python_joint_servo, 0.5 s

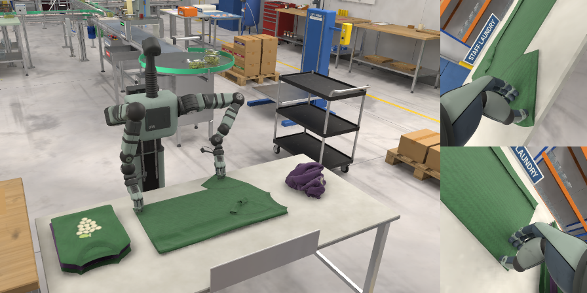R joints 118 -7 -14 126 -17 44 -3, 435 -227 813, 0 -1 -100, 100 1 0, 30, tips 13 18 104, 18 60 105, 3 61 105, -10 62 102. L joints 131 85 4 139 10 40 -87, 330 271 813, -1 0 -100, -97 23 1, 30, tips 13 -18 105, 18 -60 105, 3 -60 105, -10 -62 102. Torso joints 734. Base. Camera 2031 -679 1925, -79 44 -43, 48 88 2
right.servo_j([2.051, -0.126, -0.238, 2.190, -0.294, 0.768, -0.055])
right.gripper.move(0.030)
right.move_thumb(0.013, 0.018, 0.104)
right.move_index(0.018, 0.060, 0.105)
right.move_middle(0.003, 0.061, 0.105)
right.move_ring(-0.010, 0.062, 0.102)
left.servo_j([2.283, 1.476, 0.068, 2.430, 0.181, 0.706, -1.526])
left.gripper.move(0.030)
left.move_thumb(0.013, -0.018, 0.105)
left.move_index(0.018, -0.060, 0.105)
left.move_middle(0.003, -0.060, 0.105)
left.move_ring(-0.010, -0.062, 0.102)
torso.move(0.734)
base.move(0.000, 0.000, 0.000)

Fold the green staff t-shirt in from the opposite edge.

right.servo_j([2.048, -0.127, -0.237, 2.185, -0.290, 0.760, -0.052])
right.gripper.move(0.024)
right.move_thumb(0.013, 0.023, 0.104)
right.move_index(0.018, 0.056, 0.105)
right.move_middle(0.003, 0.057, 0.105)
right.move_ring(-0.010, 0.057, 0.102)
left.servo_j([2.244, 1.459, 0.086, 2.424, 0.152, 0.709, -1.533])
left.gripper.move(0.023)
left.move_thumb(0.013, -0.023, 0.104)
left.move_index(0.018, -0.056, 0.105)
left.move_middle(0.003, -0.056, 0.105)
left.move_ring(-0.010, -0.058, 0.102)
